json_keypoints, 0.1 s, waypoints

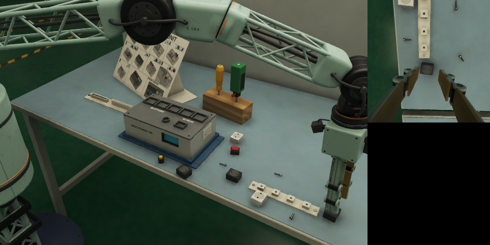R 401 -1062 69, -1 -9 -100, 99 -11 0, 56. Base. Camera -357 -1098 759, 68 47 -56, 56 -83 -2
{"arm": {"points": [402.0, -1051.0, 188.8, 362.9, -1057.2, 69.3, 438.5, -1065.9, 69.3]}, "base": [0.0, 0.0, 0.000]}

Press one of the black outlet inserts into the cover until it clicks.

{"arm": {"points": [402.5, -1049.6, 190.0, 363.5, -1056.8, 70.5, 439.1, -1065.5, 70.6]}, "base": [0.2, 0.0, 0.000]}
